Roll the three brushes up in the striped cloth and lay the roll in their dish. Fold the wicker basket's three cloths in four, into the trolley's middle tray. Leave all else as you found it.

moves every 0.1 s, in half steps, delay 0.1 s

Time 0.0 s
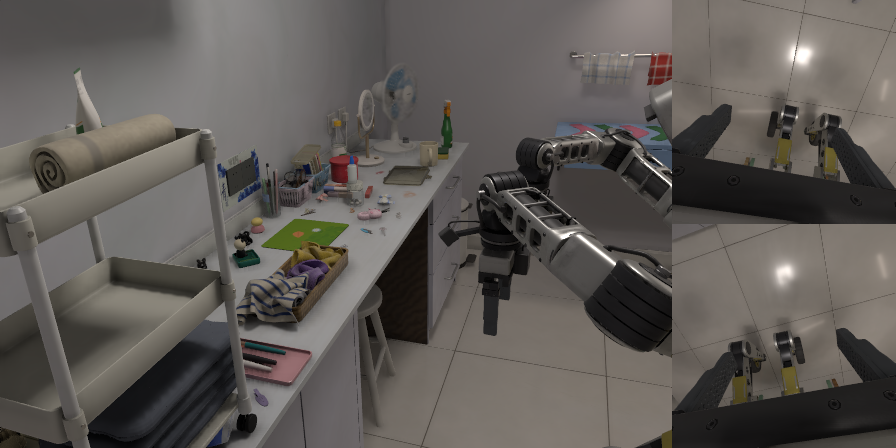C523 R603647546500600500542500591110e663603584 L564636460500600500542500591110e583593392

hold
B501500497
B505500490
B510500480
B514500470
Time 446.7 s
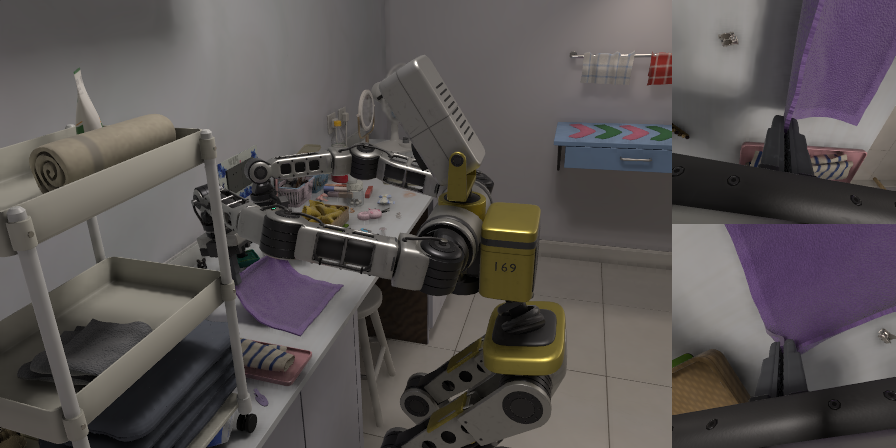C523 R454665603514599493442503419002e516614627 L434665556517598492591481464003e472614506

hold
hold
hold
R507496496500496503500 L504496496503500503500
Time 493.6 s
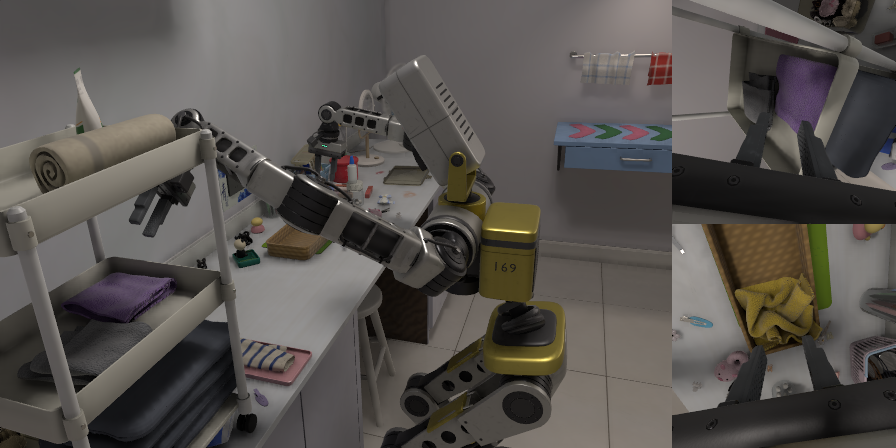C523 R486648700486599506408485537040e557608667 L415595475470560426522580556032e486588477

L520492511499500501505e517478500
L531488516e525470497
L540488519497500500500e532464498
L546490519e535462498
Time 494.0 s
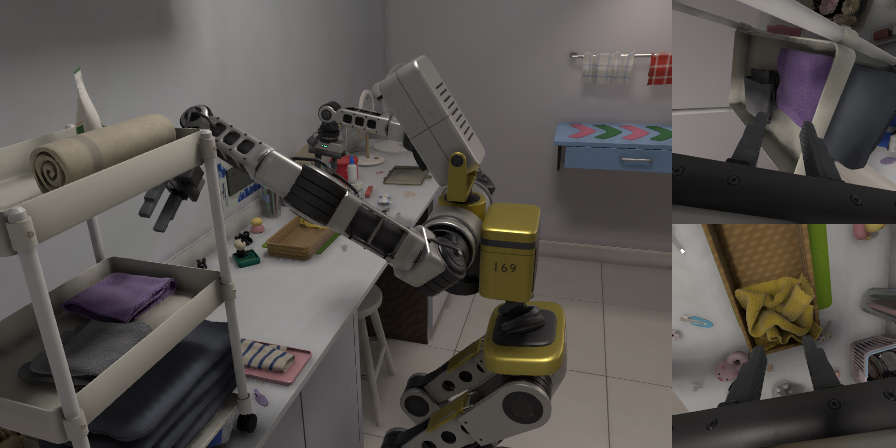C523 R486648701486599506408485537040e557608667 L420593478470559425522581555037e490584476

L547490517500500500504e538464498
L548492516500498500500e537468496
L548494513e538470495
L548494510e539472493
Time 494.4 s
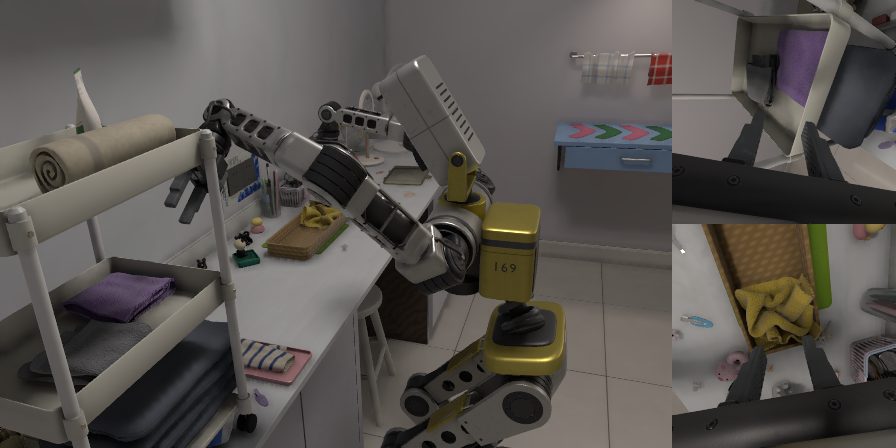C523 R486648700486599506408485537040e557608667 L431591482470558424521582554041e498576475

L548496507500500500503e538476492
L541498506e531482494
L528498505501500499500e523488497
L514500503e511494500
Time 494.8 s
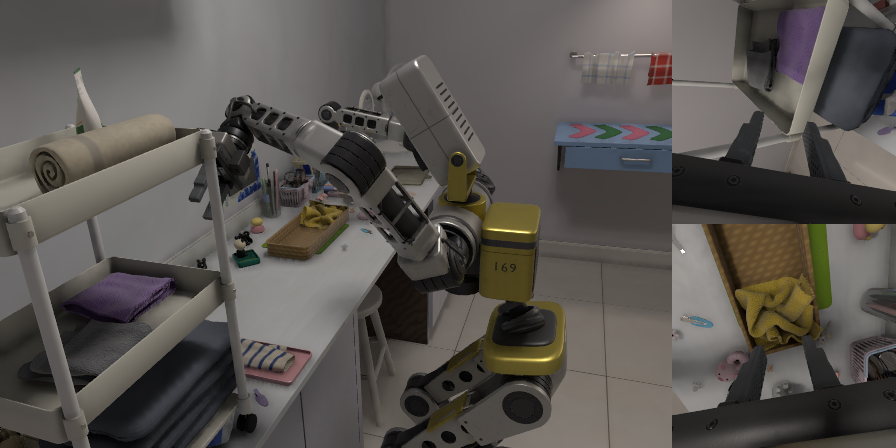C523 R486648700486599506408485537040e557608667 L440591483470558424521582554044e506571474

hold
hold
hold
R497504503503502500500 L503504511503506497500
R494508506507504501497 L506512522507512496500
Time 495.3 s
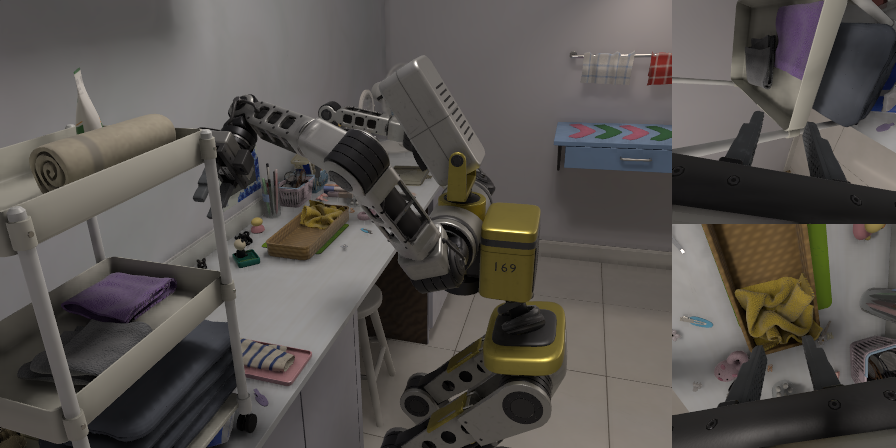C523 R486648700486599506408485537040e557608667 L441591483470558424521581554044e508570474

R492512509511506503500 L509518537513518493500
R490514510513508504500 L514524546515524490503e488514480
R490516510513508504500 L515526551517526488500
R489516512513508504500 L514526549517526488500
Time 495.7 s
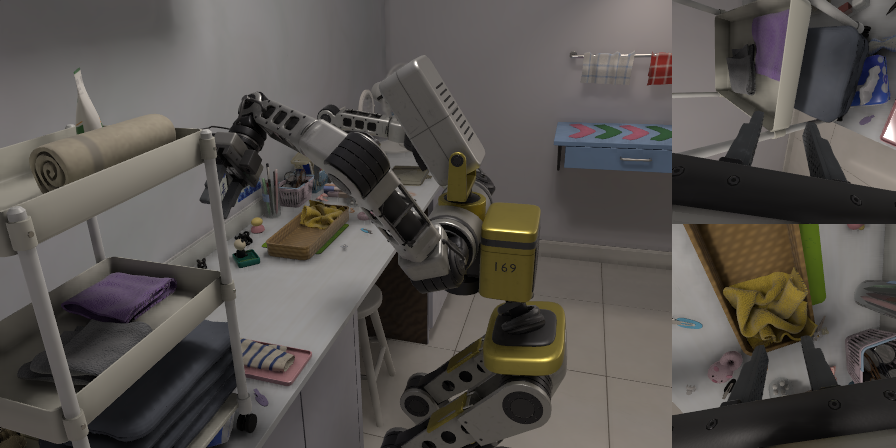C523 R484650702485598514410480540037e558609668 L444594491464566434533575557048e507572471

R489518512513510504500 L515524551518526490500
R489518512513510504497 L515526551518526490500
R489516512514508503500 L514526549517524488500
R489514512514508503500 L514526549517526488500
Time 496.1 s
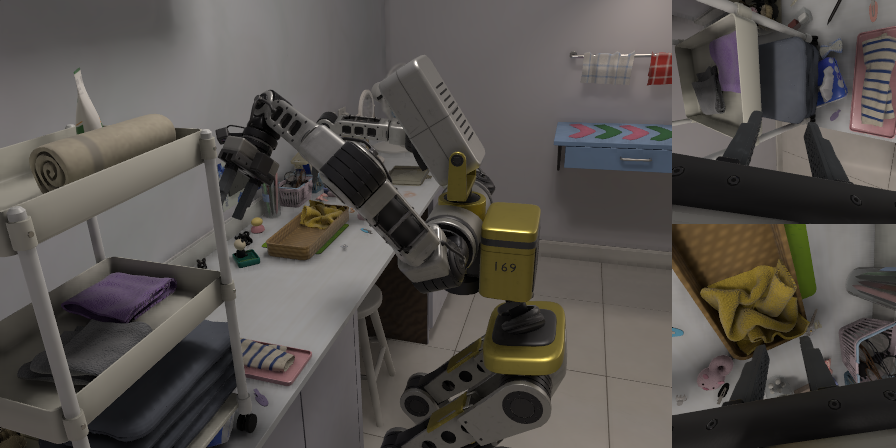C523 R481654705483595525414473543034e559610668 L447600502458577451551564558047e505574468

R489514509513510504500 L514526546517526488500e497508489
R490516510513510504497 L515526545517526488500
R489516512513508504500 L514524544518526490500
R489516512514508503500 L511526541518526490503
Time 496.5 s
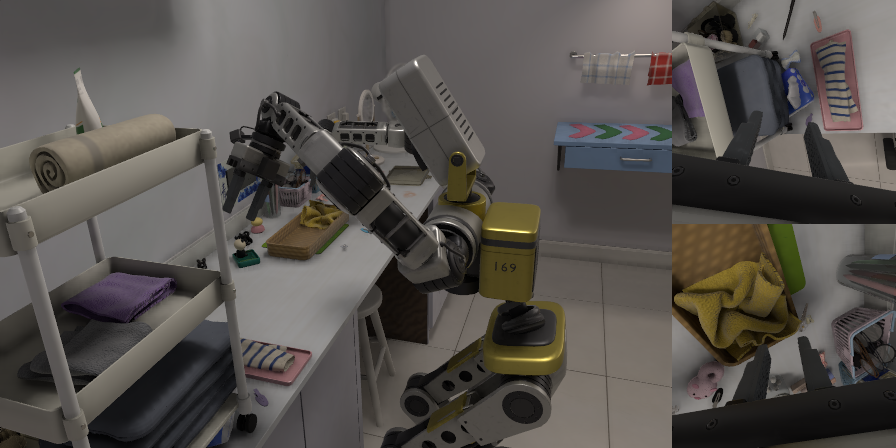C523 R479657707483592536418467546031e558610668 L450606513457585470567552553047e504576466

R490514510514510503500 L511526541517526488500
R490514510513510504497 L511526541517526488500
R490516510513508504500 L511526538517526488500
R490516510513508504500 L511526535518524490500
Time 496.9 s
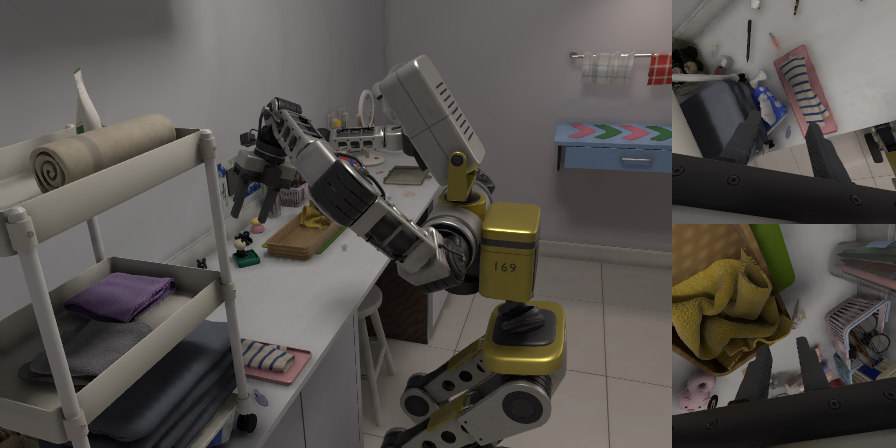C523 R477661709484587547422460548028e556611668 L452611522461591490580539544050e501580463

R492512509511508503500 L509526534518526490500e491520486
R494508506509504503500 L509526534517526488500
R496502502504502501500 L509526534517526488500
L509526534518526490500
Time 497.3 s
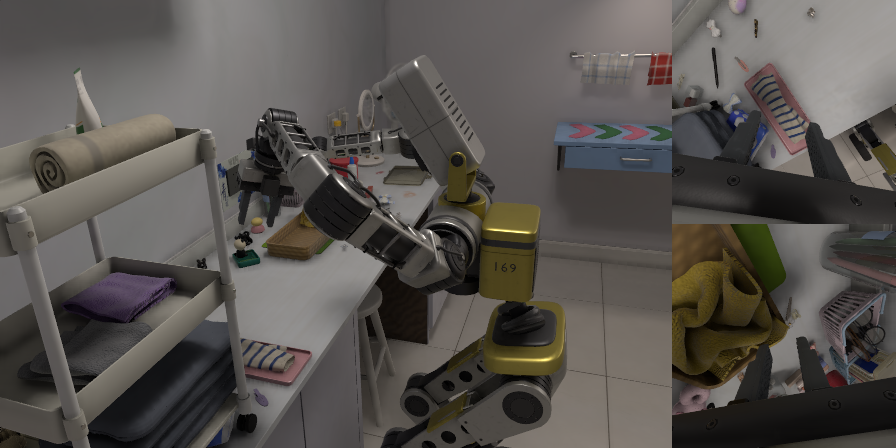C523 R475664711484582555426454548028e554612667 L455617530469594509591527532050e499585460

R500500500 L509524531518526490500
L509524531517526488500
L511524532517526488500
L511524532517526488500
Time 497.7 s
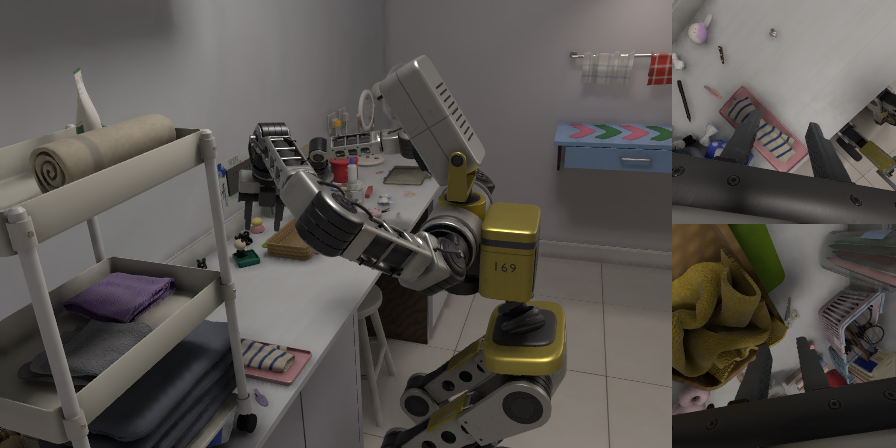C523 R475664711485582555426454549028e554613667 L457623537480594527598516516050e495591458

L509524531517524488500
L509524531518524490500e487522496
L511524529518526490500e487520499
L512524528517526488500
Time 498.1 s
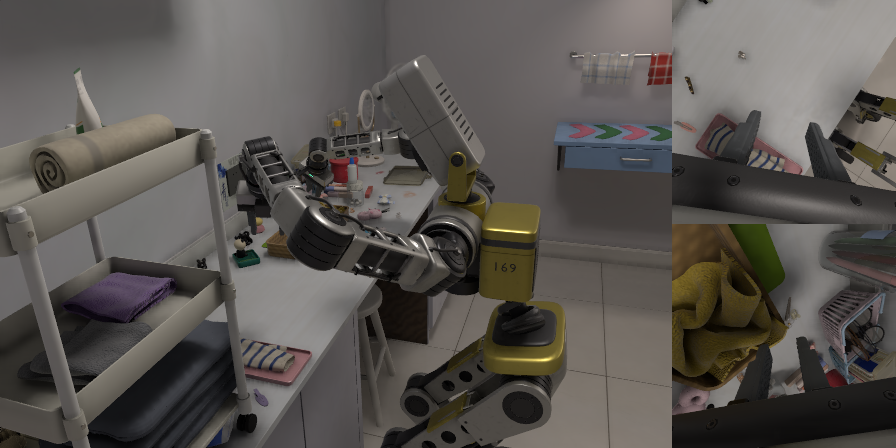C523 R475664711485582555426454549028e554612667 L459628544495591542600507498050e491596458

L511524529517526488500
L512524531518526490500
L511522529518526490500
L511520527515524490500
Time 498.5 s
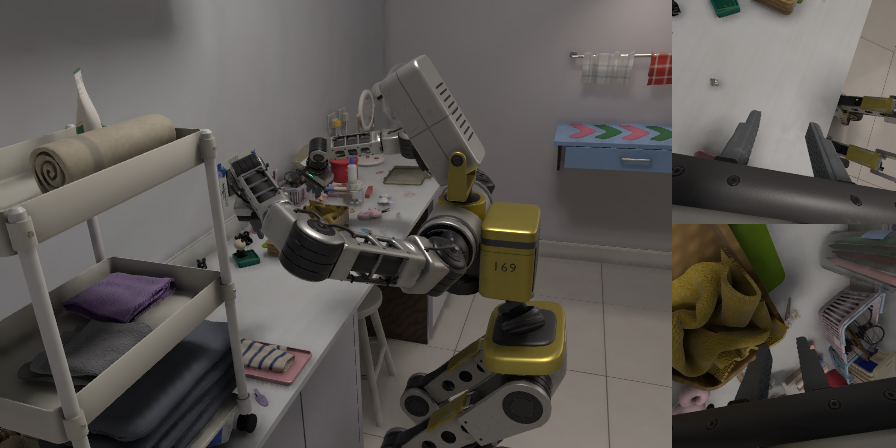C523 R475664711485582555426454549028e554612667 L462634551512584553598500478050e487602459

L509518522513520493500
L507512515511514494500
L504506507
L500502503501502499500
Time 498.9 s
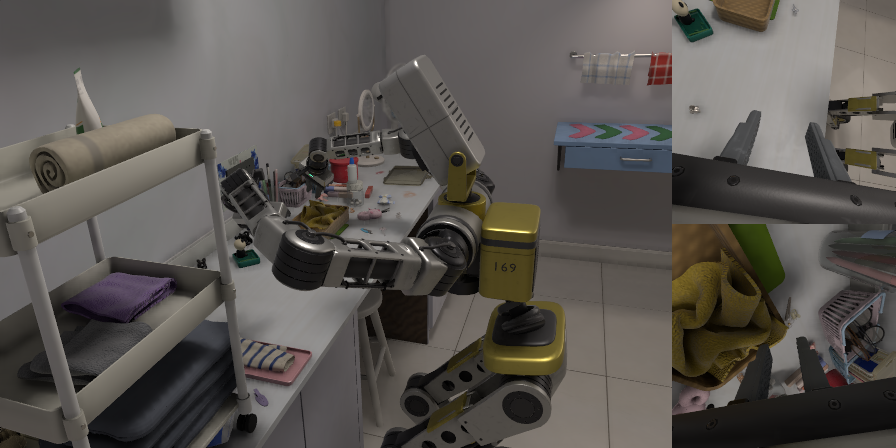C523 R475664711485582555426454549028e554612667 L463637556526577558593497463050e483607461

hold
hold
R496502504
R495504509
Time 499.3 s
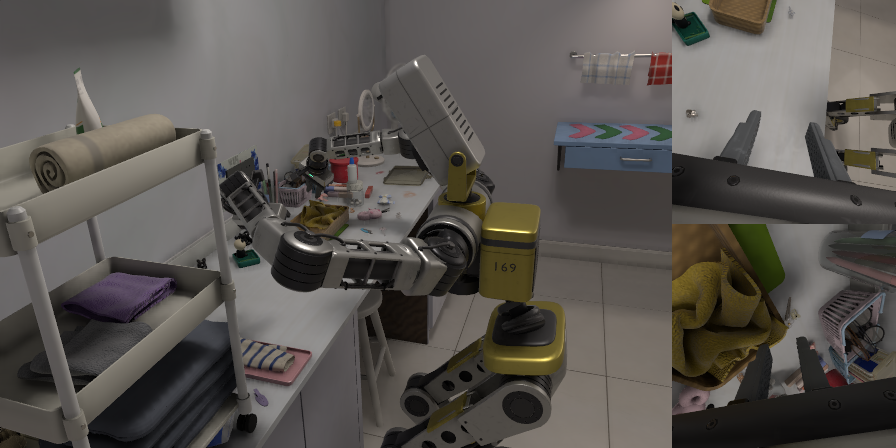C523 R475664711485582555426454549028e554612667 L464638556527576559592496462050e483607461

R492506514
R491508519
R489510520
R490514516
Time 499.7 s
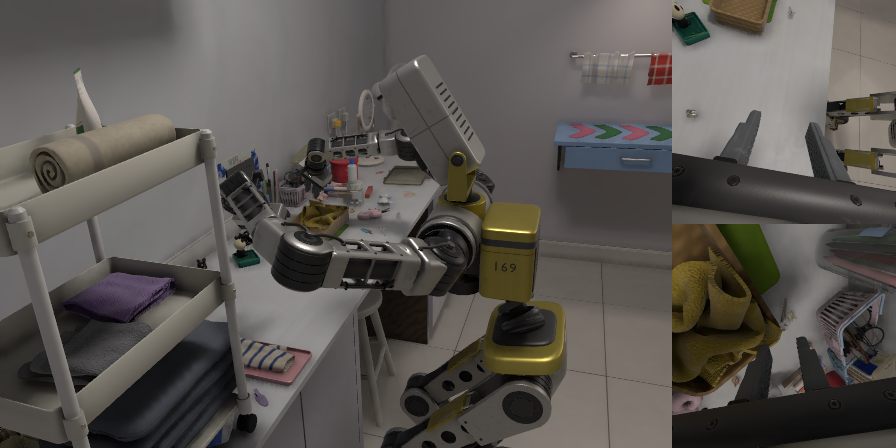C523 R473665714485582555426454549028e551614666 L464638556527576559592496462050e483607461

R493518513
R496522510
R499522507e494504497
R500522506
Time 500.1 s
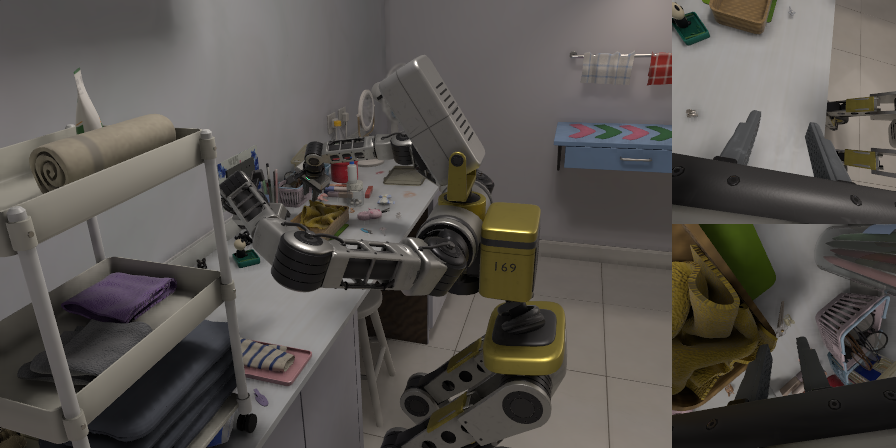C523 R471669717485582555426454549028e548617666 L463638556527576559592496462050e483607461

R499518504
R500514503
hold
R500502500
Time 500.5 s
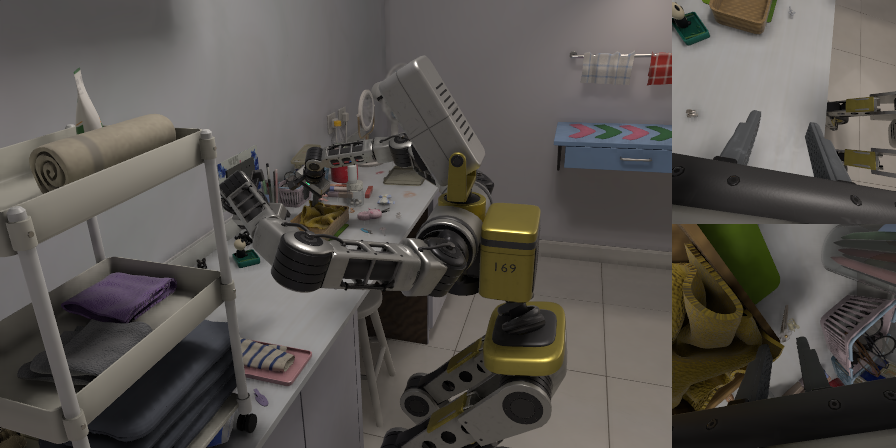C523 R471673718485582555426454549028e547618665 L463638556527576559592496462050e483607461

hold
hold
R503502500500502500492
R506506500500502500485
R507506498
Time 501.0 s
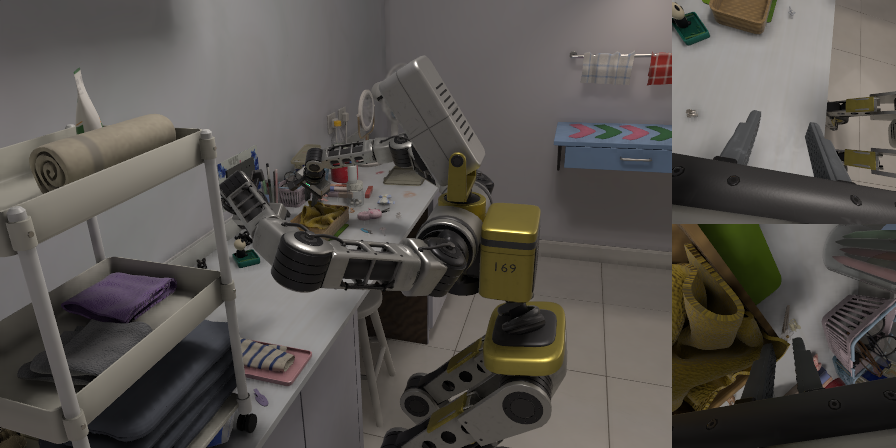C523 R472674718485582555426454549013e548618665 L463638556527576559592496462050e483607461

R506504497500500500493
R504504496500500500493
R504504496500500500495
R504502498
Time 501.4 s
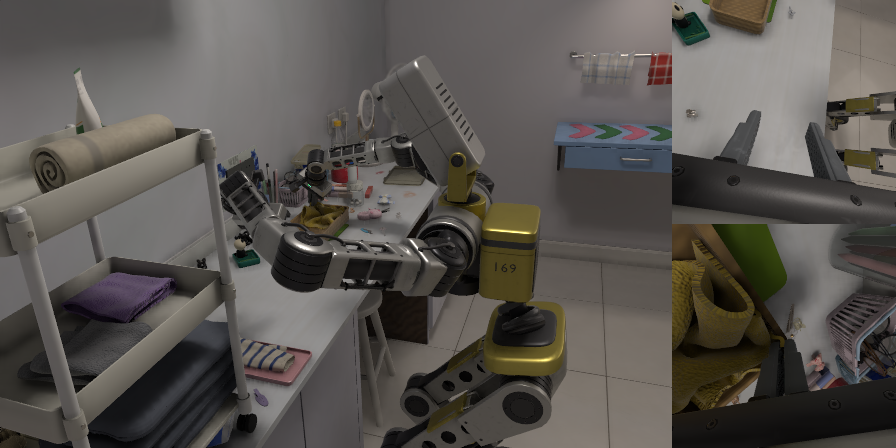C523 R473675718485582555426454549002e549618666 L464638556527576559592496462050e483607461

hold
hold
hold
R503492497
R506480494
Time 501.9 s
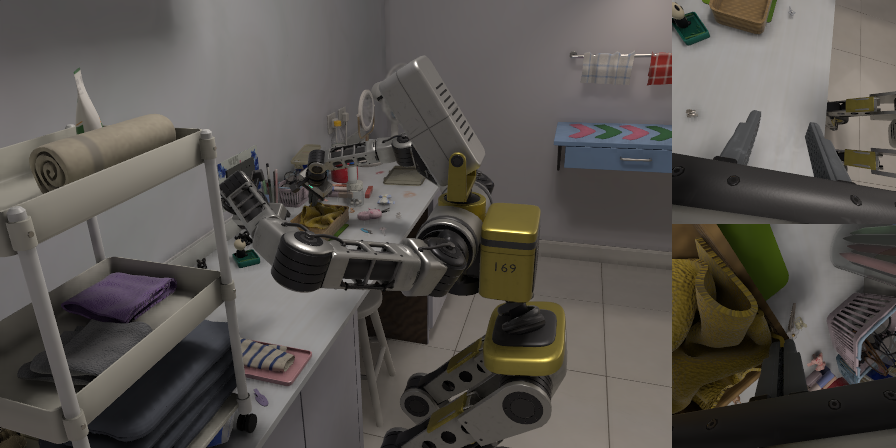C523 R473675717485582555426454549002e550618667 L463638556527576559592496462050e483607461

R508468491
R508460488
R510456487
R510454487
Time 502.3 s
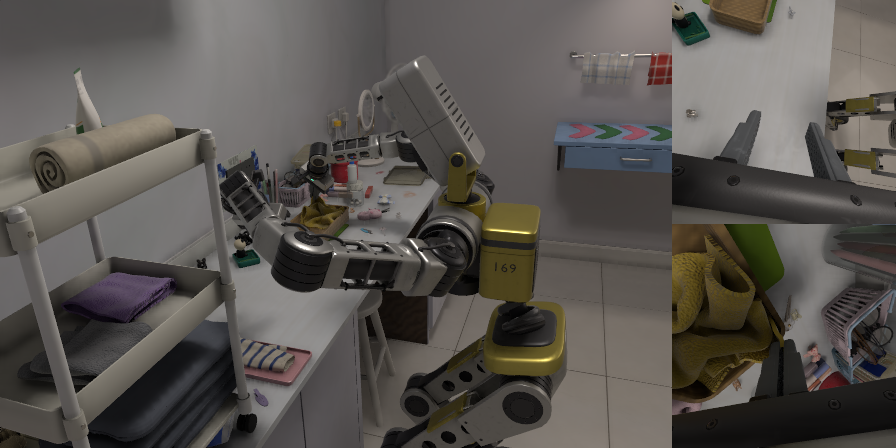C523 R475667715485582555426453549002e553615667 L463638556527576559592496462050e483607461

R508456486497498500500
R505458483496494499500e516476498
R505460480496494499500
R505460477494494500500
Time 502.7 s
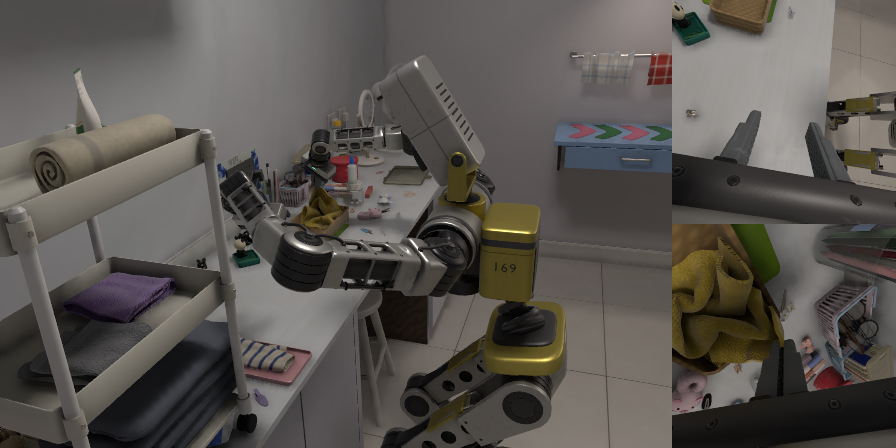C523 R477657712484583553425454548002e556610668 L464637556527576559592496462050e483607461

R504462476494492500500
R505462474494490500500
R502462472492488500500
R502462472492488500500
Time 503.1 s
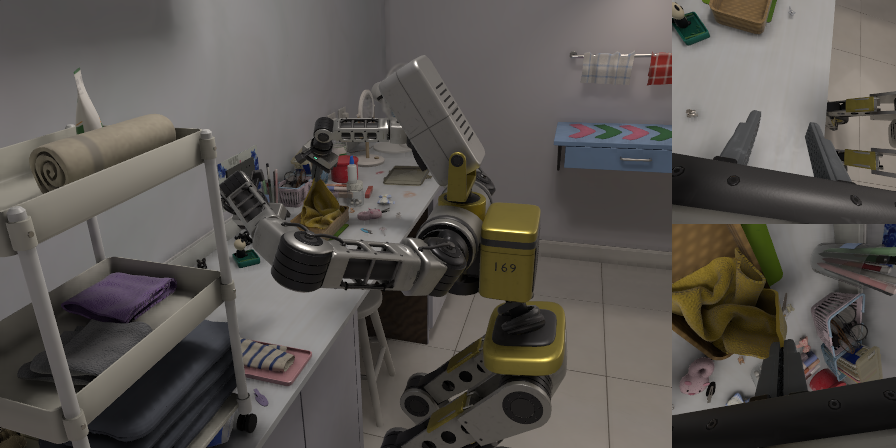C523 R478649706480585548422456545002e559607668 L463638556527576559592496462050e483607461

R502462472492488500500
R502462472492488500500
R502464472492490500500
R501464470492490500500
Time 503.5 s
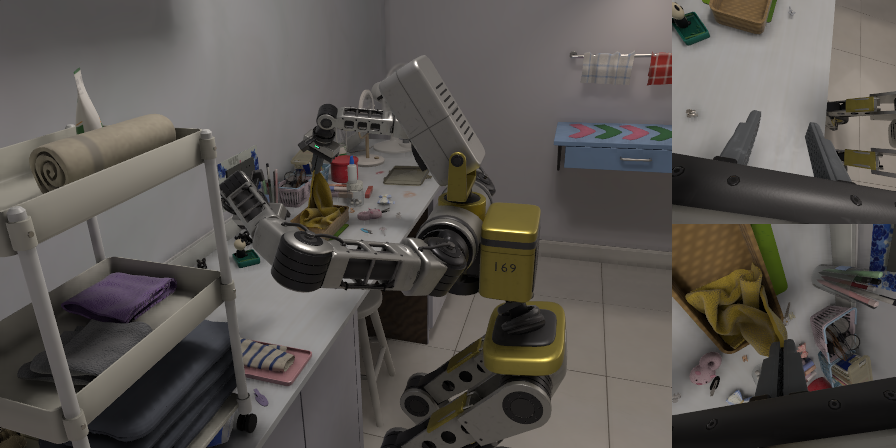C523 R478640700476588540418459541002e562604668 L464638556527576559592496462050e483607461

R501464470492488500500e506482494
R501464470493488499500
R501464467493492499500
R498464468494492500500
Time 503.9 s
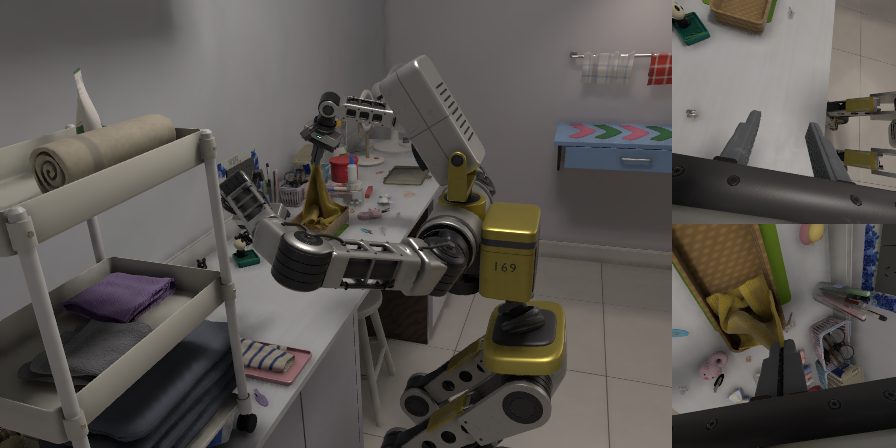C523 R479632693473590533415461536002e563601667 L464637556527576559592496462050e483607461

R496466466494494500500
R495468465494494500500
R495470465494496500500
R496470463494496500500
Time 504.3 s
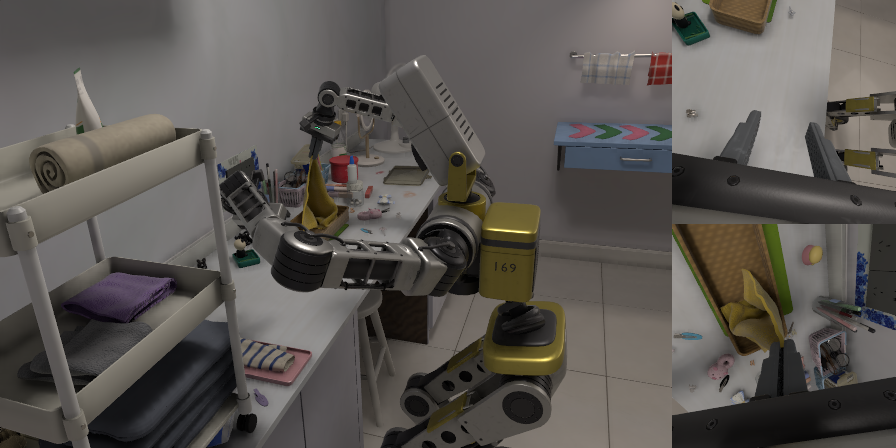C523 R478625686471592528414463534002e562598665 L463638556527576559592496462050e483607461

R493472461494498500500
R492472462494498500500
R491472463
R493472463497498500500e493480485
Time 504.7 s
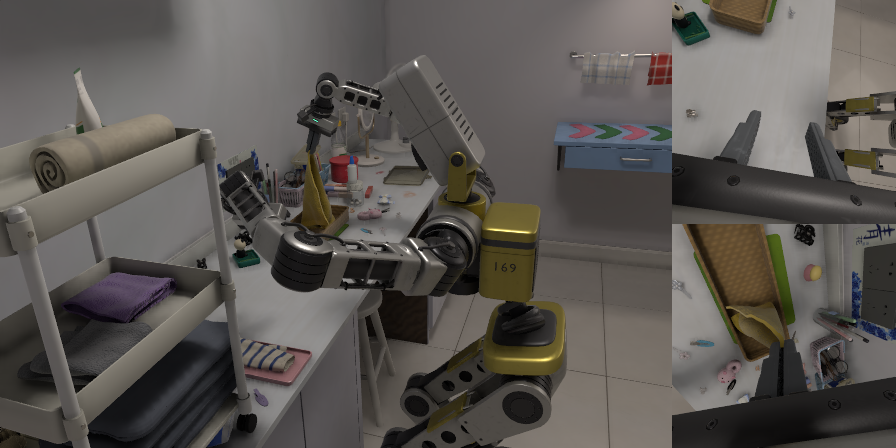C523 R476618677470593523413464534002e560595663 L463638556527576559592496462050e483607461

R493472463496498502500e493480485
R493472463494498500500e490484485
R492472462494498500500e488484483
R492472462
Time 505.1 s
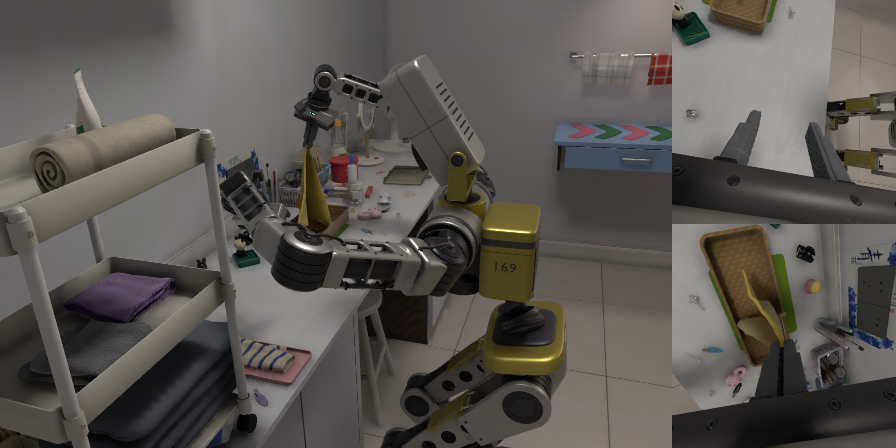C523 R475612669470593520413464534002e558591659 L463637556527576558592496462050e483607461

R493472461497498500500
R493474461494498500500
R493476461494498500500
R493478461496498499500
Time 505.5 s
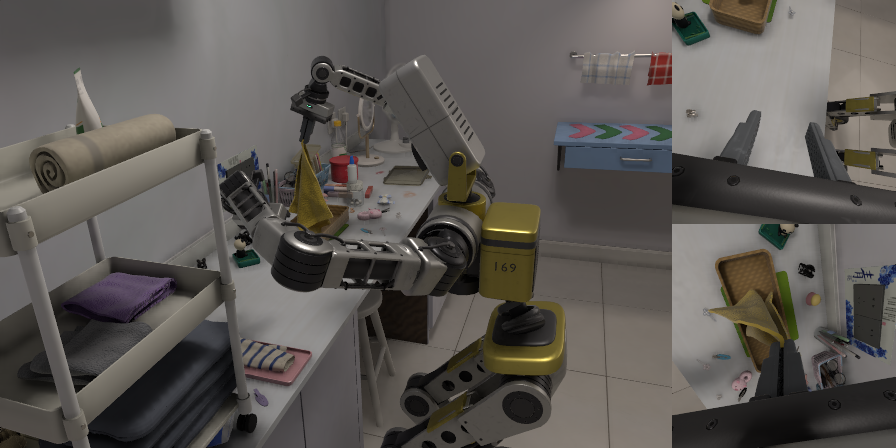C523 R473606660469594517413465534002e555588655 L464638556527576559592496462050e483607461

R493482458
R493486455496500499500
R495490453
R493492455497498497500
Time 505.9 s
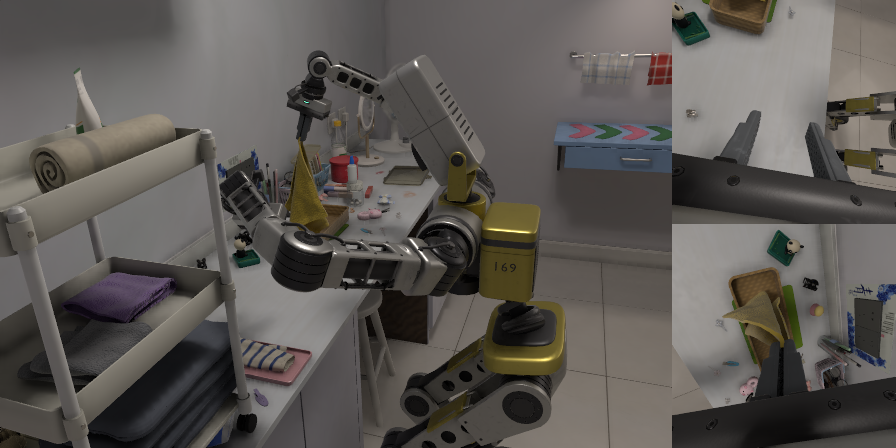C523 R472602651470594514412467535002e552586652 L464638556527576559592496462050e483607461

R495496453e490486479
R495500453498500496500
R496500455
R495502453497500497500
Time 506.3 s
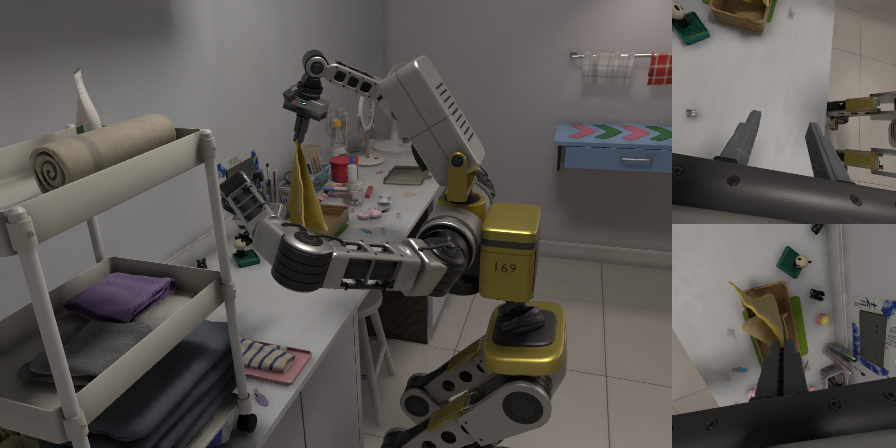C523 R471602640472595513412469535002e549583647 L464638556527576559592496462050e483607461

R495502453498500496500
R495502453498500496500
R496502452
R495502453497498497500
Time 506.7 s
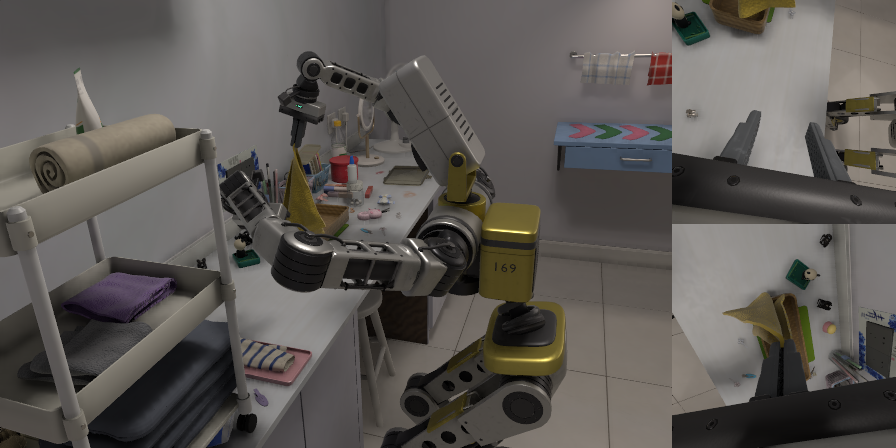C523 R470602630474596512411472535002e546582643 L463638556527576559592496462050e483607461

R495500453e487490476
R495500453498500496500e489488473
R496500452
R495502453498500496500
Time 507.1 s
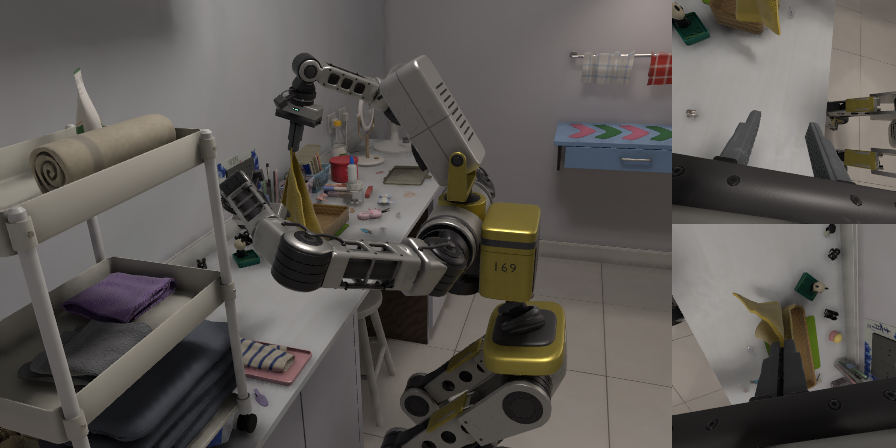C523 R469602619476597511410474535002e543580638 L464637556527576559592496462050e483607461

R496502455
R496502455497500497500
R495502453497500497500
R495502453498500496500
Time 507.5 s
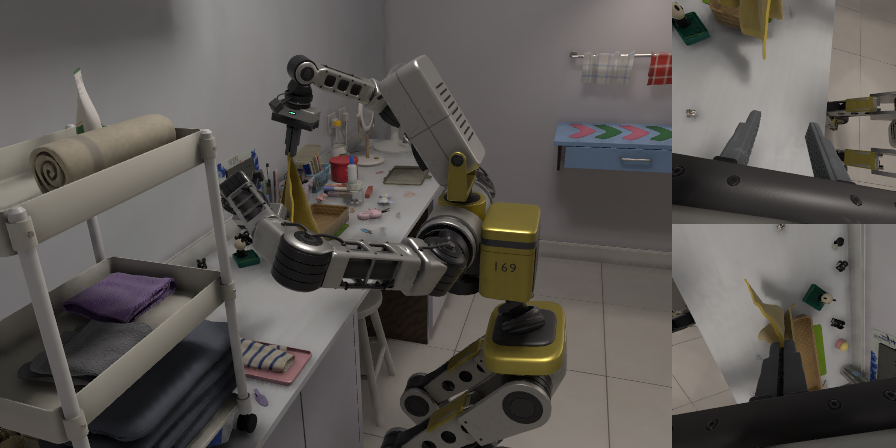C523 R468603609478597509410476536002e539580633 L464638556527576558592496462050e483607461

R496500463
R498500473
hold
R500500497
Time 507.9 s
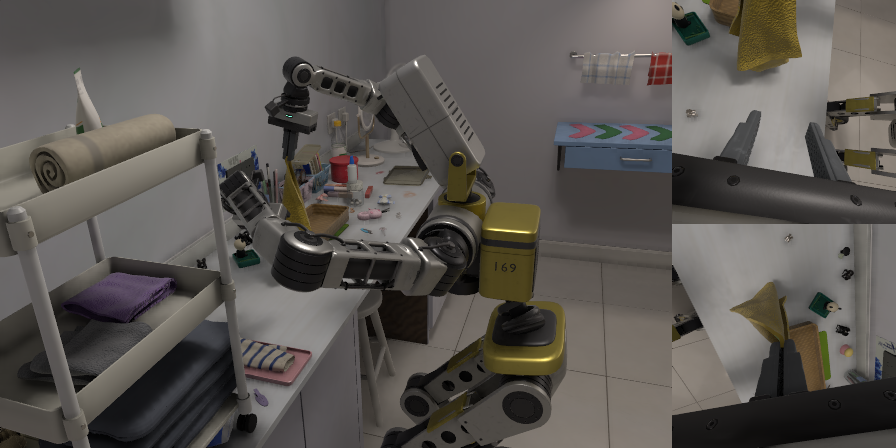C523 R467603602480598509409478536002e536579628 L464638556527576559592496462050e483607461

R500500500499500499500
hold
hold
hold
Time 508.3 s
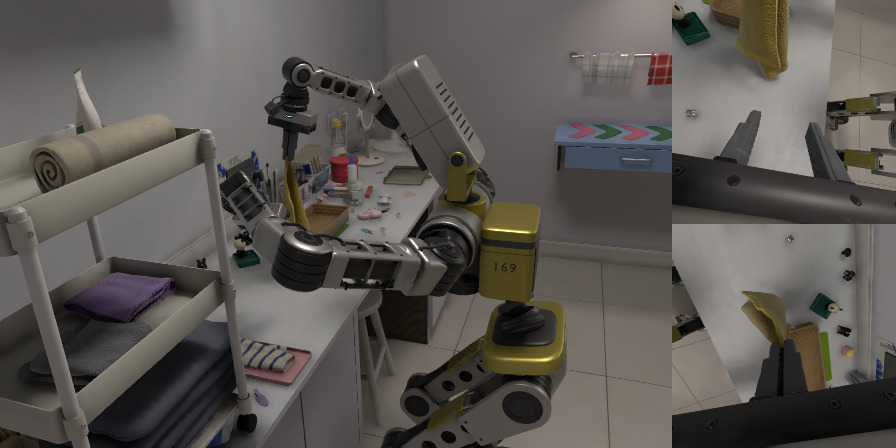C523 R467603602480598509409479536002e536580627 L463638556527576559592496462050e483607461

hold
hold
hold
hold
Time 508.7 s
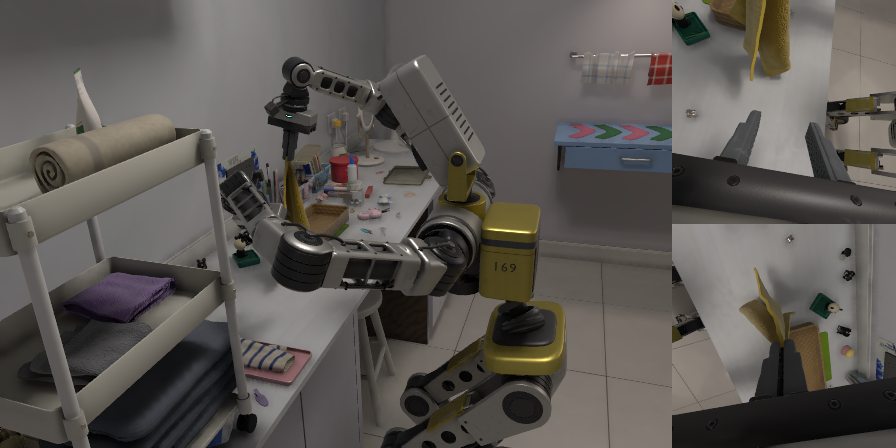C523 R467603602480598509409478536002e536580627 L463638556527576559592496462050e483607461

hold
hold
hold
hold
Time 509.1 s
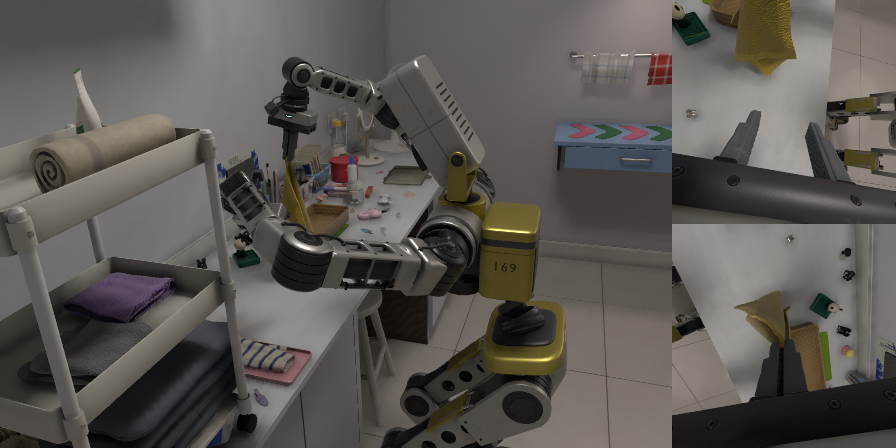C523 R467603602480598509409478536002e536580627 L463638556527576559592496462050e483607461

hold
hold
hold
hold
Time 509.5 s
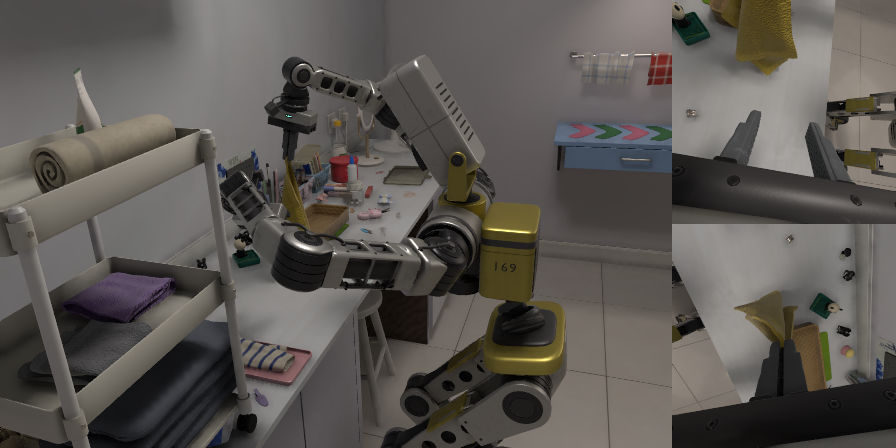C523 R467603602480598509409478536002e536580627 L463638556527576559592496462050e483607461

hold
hold
hold
hold
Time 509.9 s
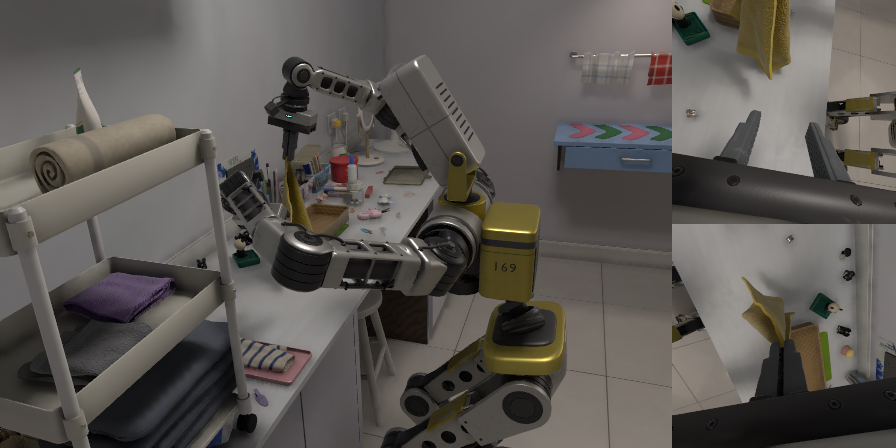C523 R467603602480598509409478536002e536580627 L463638556527576559592496462050e483607461

hold
hold
hold
hold
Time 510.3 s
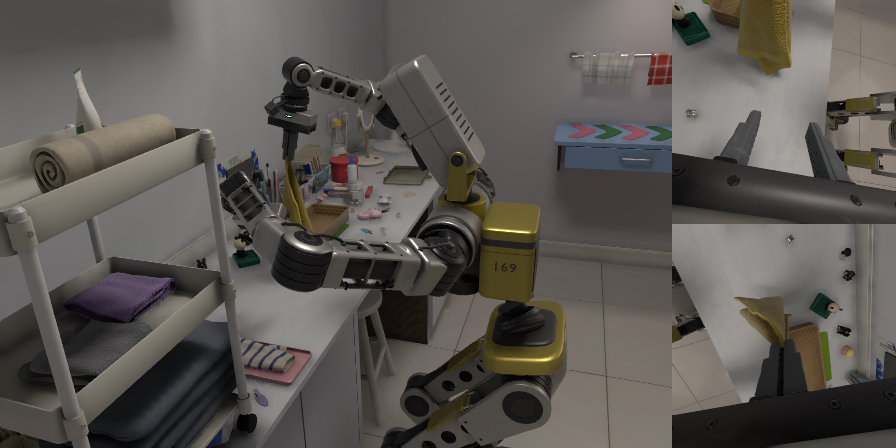C523 R467603602480598509409478536002e536580627 L463638556527576559592496462050e483607461

hold
hold
hold
hold
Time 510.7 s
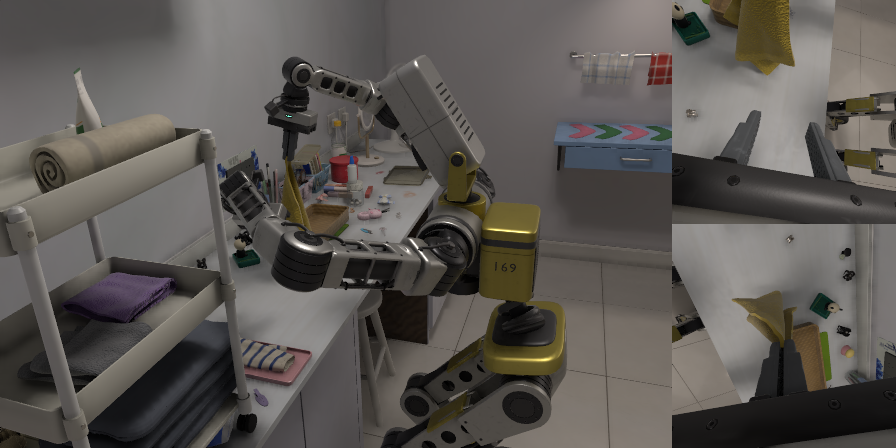C523 R467603602480598509409478536002e536580627 L463638556527576559592496462050e483607461

hold
hold
hold
hold
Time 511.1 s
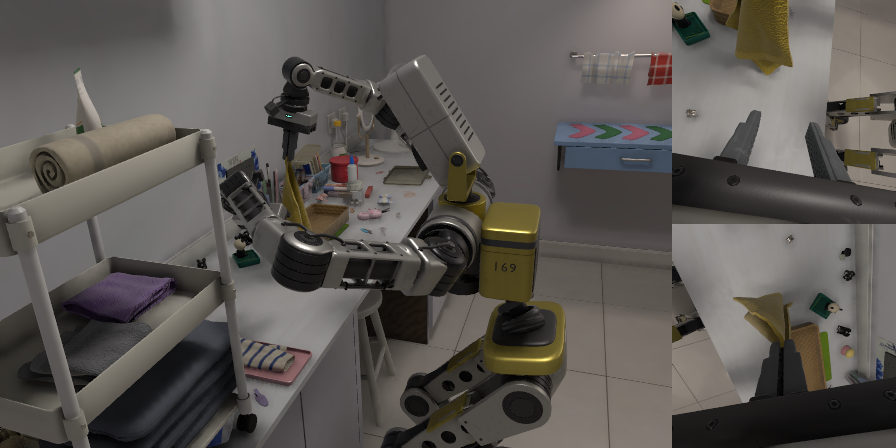C523 R467603602480598509409478536002e536580627 L463638556527576559592496462050e483607461

hold
hold
hold
hold
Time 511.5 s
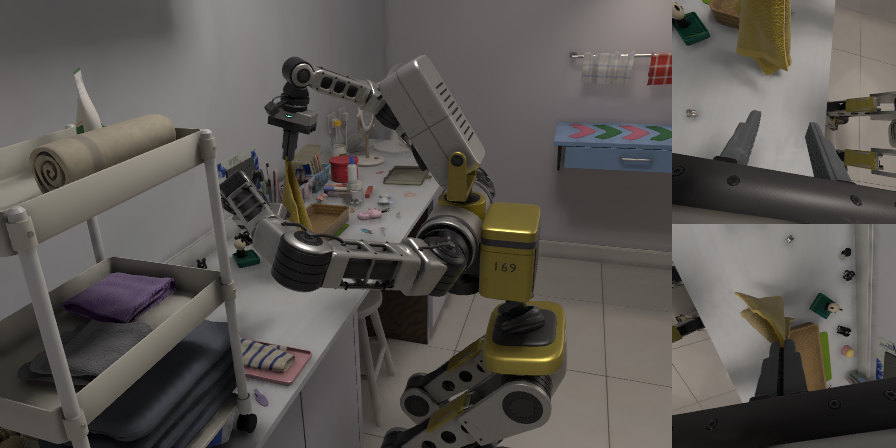C523 R467603602480598509409478536002e536580627 L463638556527576559592496462050e483607461

hold
hold
hold
hold
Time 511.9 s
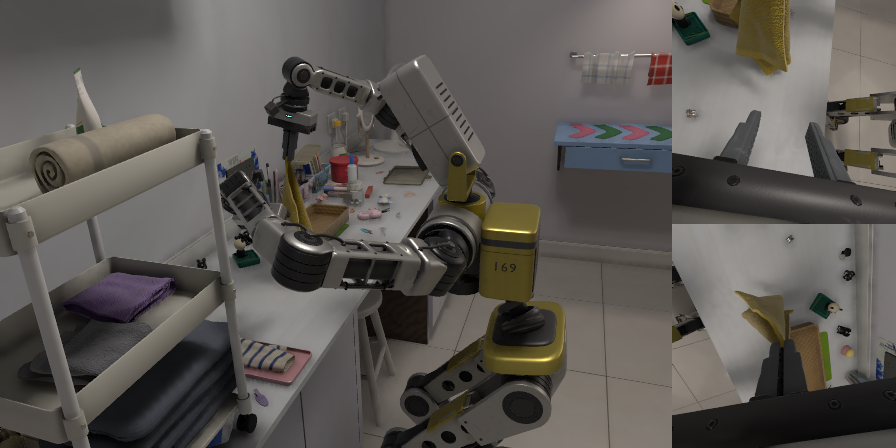C523 R467603602480598509409478536002e536580627 L463638556527576559592496462050e483607461

hold
hold
hold
hold
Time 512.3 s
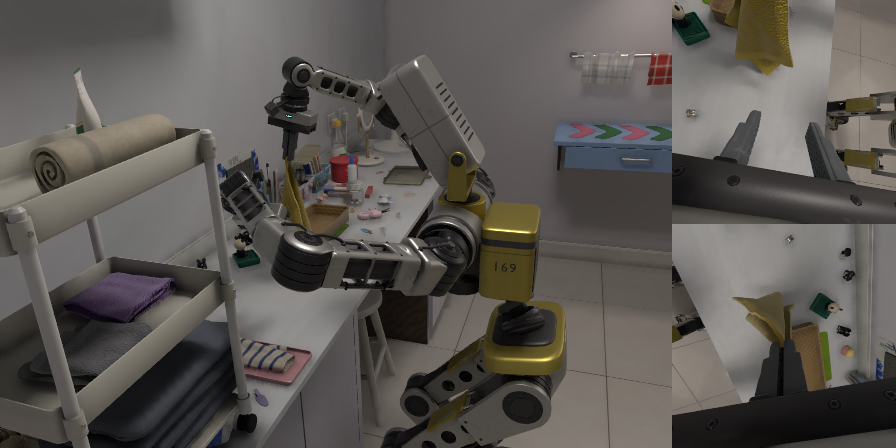C523 R467603602480598509409478536002e536580627 L463638556527576559592496462050e483607461

hold
hold
hold
hold
